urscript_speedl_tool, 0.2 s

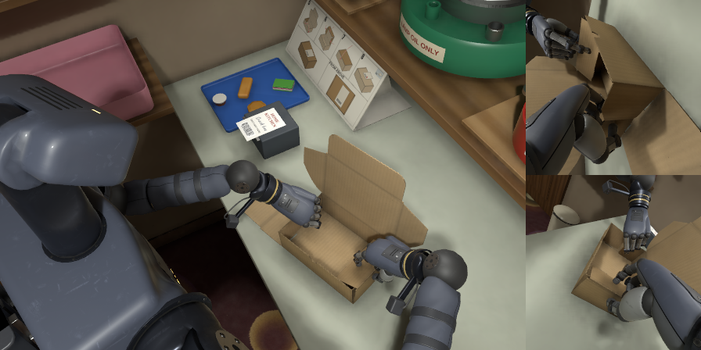R 134 1004 517, -10 99 11, -66 -15 74, 8, tips 12 43 123, 15 87 125, 6 43 70, -10 41 63, -21 39 57. L 15 1034 696, 40 82 41, -72 0 69, 0, tips 16 -37 107, 19 -50 108, 7 -45 62, -10 -43 56, -22 -41 51. Base. Camera 1064, -8 78 62, 100 10 0

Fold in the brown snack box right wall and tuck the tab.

speedl(in_tool([0.000, 0.000, 0.000, -0.03, -0.01, -0.02]), a=5) # right
rq_move(254) # right
set_thumb([0.000, 0.000, 0.000]) # right
set_index([0.000, 0.000, 0.000]) # right
set_middle([0.000, 0.000, 0.000]) # right
set_ring([0.000, 0.000, 0.000]) # right
set_little([0.000, 0.000, 0.000]) # right
speedl(in_tool([-0.006, 0.002, -0.009, 0.00, 0.00, 0.00]), a=5) # left
rq_move(255) # left
set_thumb([0.000, 0.000, 0.000]) # left
set_index([0.000, 0.000, 0.000]) # left
set_middle([0.000, 0.000, 0.000]) # left
set_ring([0.000, 0.000, 0.000]) # left
set_little([0.000, 0.000, 0.000]) # left
set_base([0.000, 0.000, 0.00])
